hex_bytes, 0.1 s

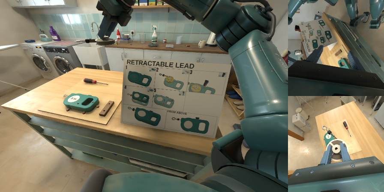R -149 41 431, -66 71 25, 37 1 93, 27. L -330 112 143, 71 68 20, -65 73 -20, 80. Base. Camera 395, 0 62 78, 100 0 0

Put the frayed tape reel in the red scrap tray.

7688D27527D27F884DFFE800800800800800800466800800800
